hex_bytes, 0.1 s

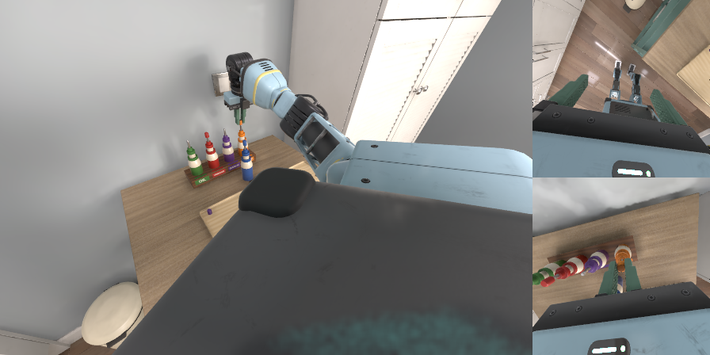R -108 336 727, -11 98 17, 81 -1 59, 14. L -319 147 -52, 0 100 0, 50 0 87, 110. Base. Head -60 42. Camera 1421, 0 67 74, 100 0 0

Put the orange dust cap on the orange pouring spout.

7DF80084F800800800FFF800800800800800800000800800800800800
